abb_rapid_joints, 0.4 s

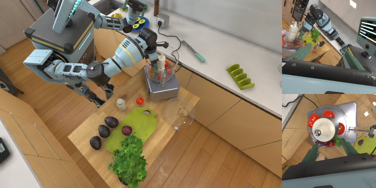R joints 117 8 -77 59 -95 96 23, 613 -35 1133, 16 9 -98, 48 -88 0, 76. L joints 69 35 3 107 -59 88 0, 420 215 1299, 1 -99 -10, -92 -5 40, 110. Torso joints 464. Base. Camera 713 -628 1773, -17 48 -86, 97 25 -5
T_ROB_R: MoveAbsJ [116.7,7.6,-76.5,58.6,-95.2,96.2,22.5], vmax, fine, tool0;
T_ROB_R: g_MoveTo 76.3;
T_ROB_L: MoveAbsJ [69.0,35.0,3.3,107.5,-58.7,87.6,0.0], vmax, fine, tool0;
T_ROB_L: g_MoveTo 110.0;
Set_torso [463.5];
Set_base [0.0,0.0,0.0];

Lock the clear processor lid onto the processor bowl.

T_ROB_R: MoveAbsJ [121.3,5.9,-75.0,54.0,-93.4,100.0,20.4], vmax, fine, tool0;
Set_base [0.0,-0.1,0.0];
